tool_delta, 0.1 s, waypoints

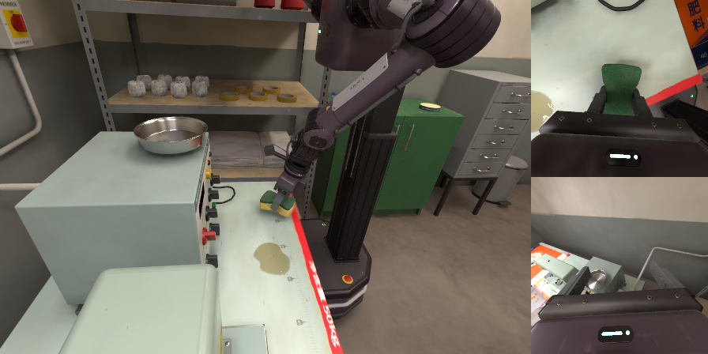R -152 -129 854, -69 40 -61, -62 11 78, 110. L 61 470 648, -29 95 13, 41 0 91, 43. Camera 503, 2 51 86, 100 -5 0

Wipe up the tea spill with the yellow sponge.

R500500500500500500500 L502489487504500487498
